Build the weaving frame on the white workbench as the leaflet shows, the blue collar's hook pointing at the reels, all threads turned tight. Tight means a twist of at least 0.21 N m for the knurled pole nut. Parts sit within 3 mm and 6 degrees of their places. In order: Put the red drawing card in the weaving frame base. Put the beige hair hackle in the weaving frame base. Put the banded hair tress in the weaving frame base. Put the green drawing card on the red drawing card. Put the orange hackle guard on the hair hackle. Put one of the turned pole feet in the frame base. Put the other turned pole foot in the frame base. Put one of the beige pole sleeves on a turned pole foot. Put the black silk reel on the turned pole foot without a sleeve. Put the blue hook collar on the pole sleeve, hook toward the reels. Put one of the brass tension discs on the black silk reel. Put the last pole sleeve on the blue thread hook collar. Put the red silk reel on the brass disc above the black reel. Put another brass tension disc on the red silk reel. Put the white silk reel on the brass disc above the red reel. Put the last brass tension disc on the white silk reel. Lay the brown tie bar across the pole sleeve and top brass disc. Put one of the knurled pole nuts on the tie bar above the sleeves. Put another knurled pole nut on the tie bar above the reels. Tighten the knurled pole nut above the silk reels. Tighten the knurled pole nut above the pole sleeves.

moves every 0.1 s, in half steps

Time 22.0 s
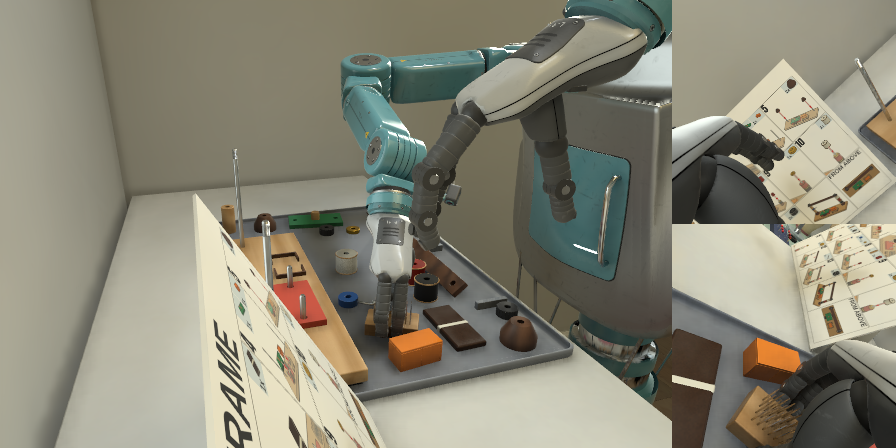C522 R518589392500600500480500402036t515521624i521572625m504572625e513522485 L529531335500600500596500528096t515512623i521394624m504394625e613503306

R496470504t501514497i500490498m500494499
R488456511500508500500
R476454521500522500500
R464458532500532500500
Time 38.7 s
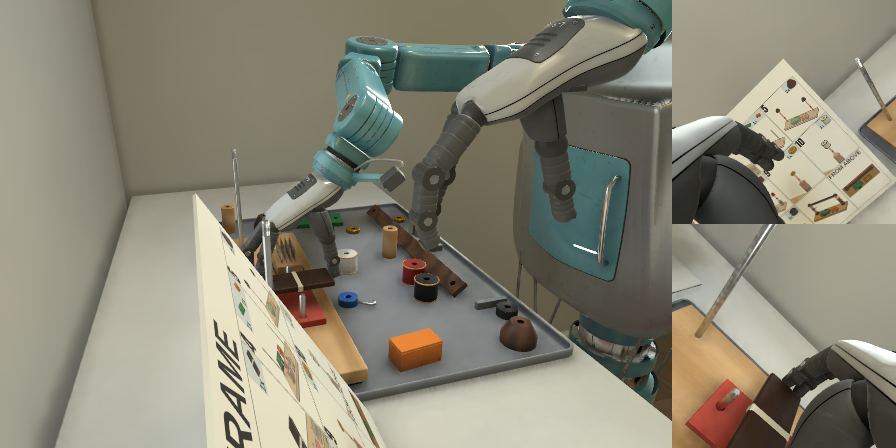C522 R485577398499600500404499471092t515494625i521602626m504601625e514514478 L529531335500600500596500528096t515512623i521394624m504394625e613503306

R493524501
hold
hold
hold
R503502500
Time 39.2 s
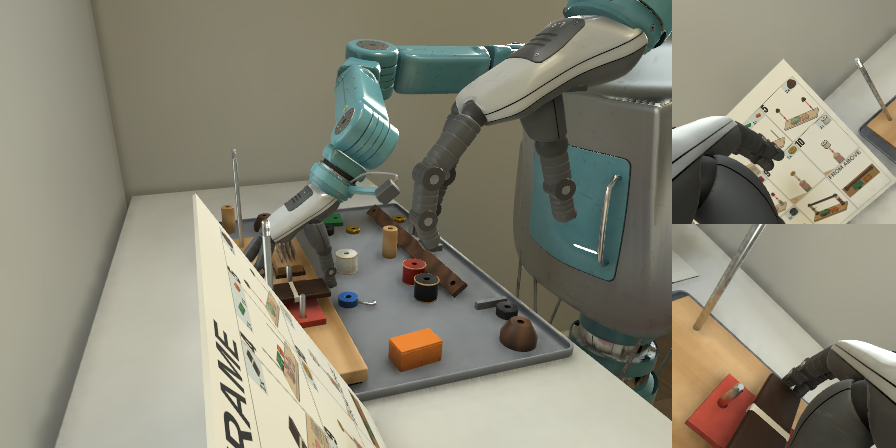C522 R484580398499600500404499472092t515494625i521602626m504601625e514516478 L529531335500600500596500528096t515512623i521394624m504394625e613503306

R503506500500502500500
R504510502
R503512500
R501512501
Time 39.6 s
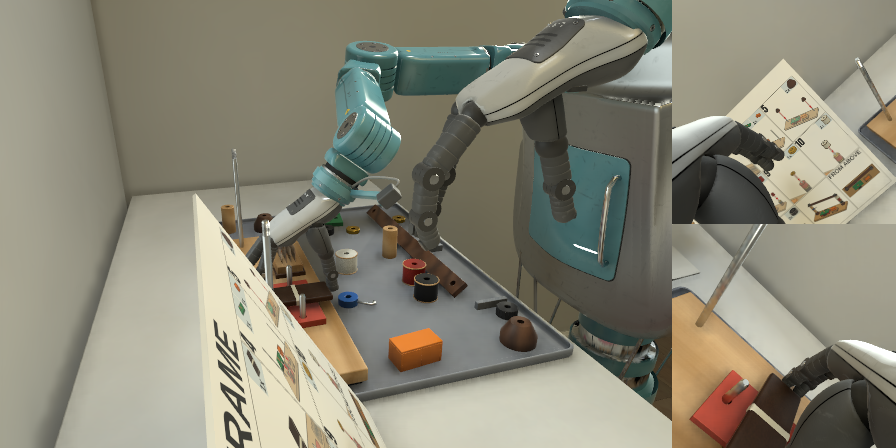C522 R485581399499600500404499473092t515494625i521602626m504601625e514517477 L529531335500600500596500528096t515512623i521394624m504394625e613503306

R500508500
hold
hold
Rt500510501i500494501m500497500
Rt500504501i500498501m500499500
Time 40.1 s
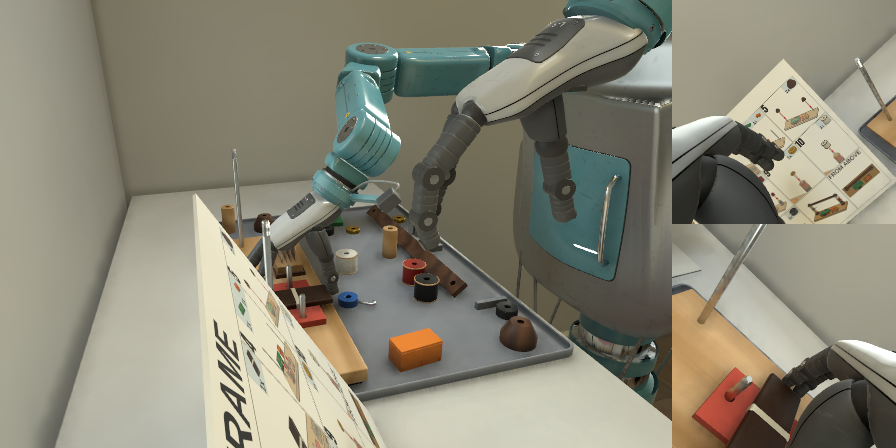C522 R485582399499600500404499473092t515494624i521602625m504601625e514517477 L529531335500600500596500528096t515512623i521394624m504394625e613503306

Rt500499500i500501500m500501500
Rt500499500i500501500m500501500
Rt500498500i500501500m500502500
Rt500498500i500502499m500502500
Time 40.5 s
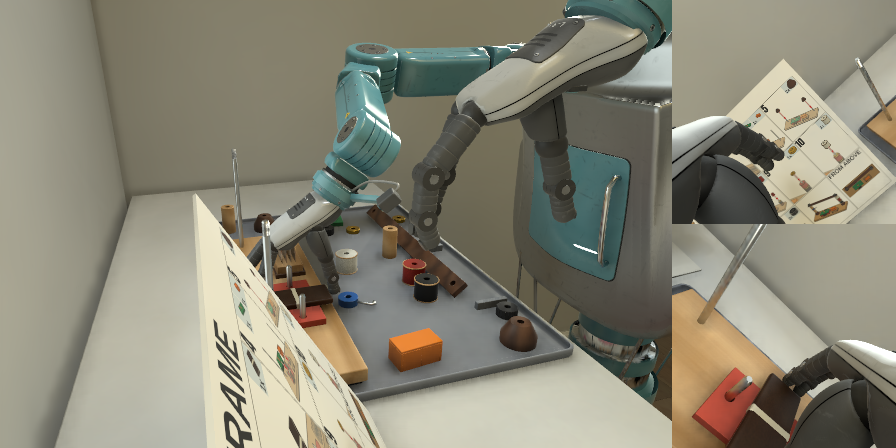C522 R485582399499600500404499473096t515492624i521603625m504603625e514517477 L529531335500600500596500528096t515512623i521394624m504394625e613503306

Rt500497499m500503500
hold
Ri500504499
hold
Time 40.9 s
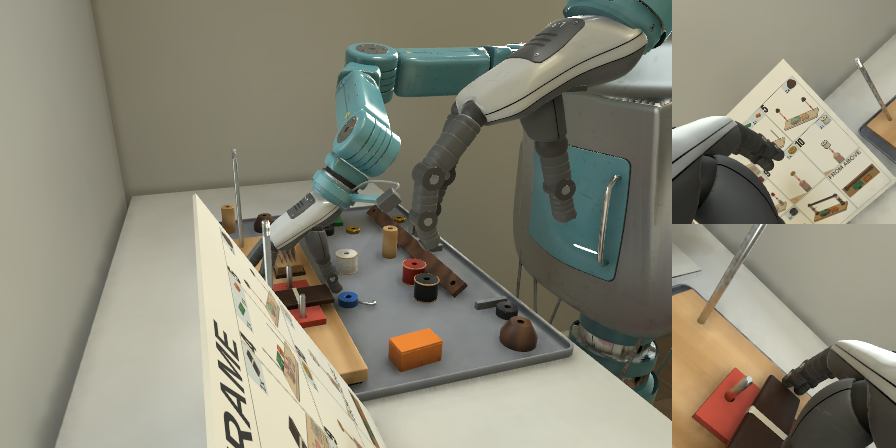C522 R485582399499600500404499473096t515489623i521603625m504606625e514517477 L529531335500600500596500528096t515512623i521394624m504394625e613503306

hold
Rt500499500
hold
hold
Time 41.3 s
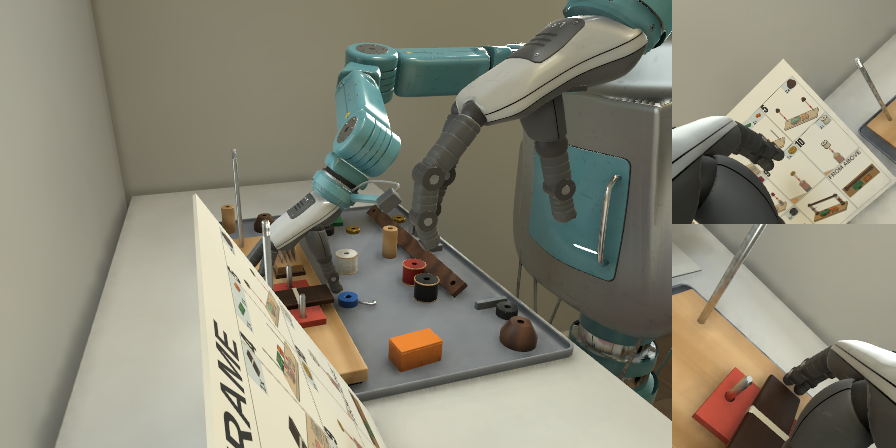C522 R485582399499600500404499473096t515489623i521605625m504606625e514517477 L529531335500600500596500528096t515512623i521394624m504394625e613503306

hold
R500484503
R501466507
R499458520500490500500
